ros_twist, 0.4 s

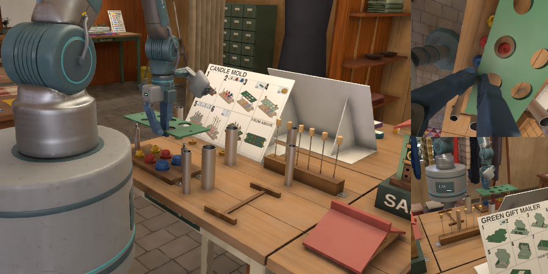R 316 321 135, 0 -1 -100, 91 42 -1, 8. Base. Camera 60 -791 522, 31 89 -33, 95 -32 3

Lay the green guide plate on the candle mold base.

twist: {linear: {x: -0.006, y: 0.005, z: -0.027}, angular: {x: 0.00, y: 0.00, z: -0.02}}
gripper: {position: 0.000}
cmd_vel: {linear: {x: 0.000, y: 0.000}, angular: {z: 0.000}}
